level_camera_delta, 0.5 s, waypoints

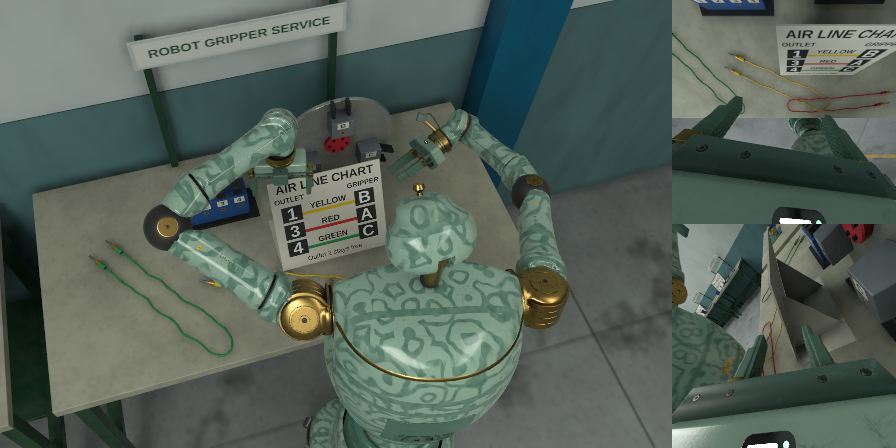R 205 1463 1063, -80 36 -48, -25 52 82, 50. L -86 1282 880, 0 100 0, 100 0 7, 110. Base. Camera 1647, 2 85 52, 100 -3 0

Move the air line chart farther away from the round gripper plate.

R431533458501500500500 L500500500 B500500500
